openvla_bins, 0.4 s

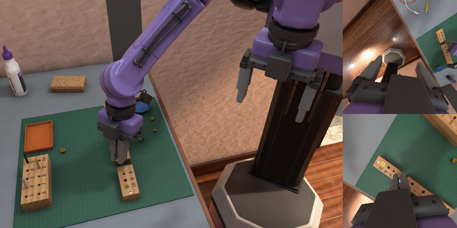R -129 104 793, -11 85 51, -89 -31 33, 9. L 174 -20 562, -1 75 67, -88 -33 35, 94. Camera 675, 1 -75 -67

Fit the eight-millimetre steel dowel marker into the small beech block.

135 156 113 130 116 117 18 128 128 128 128 128 128 255
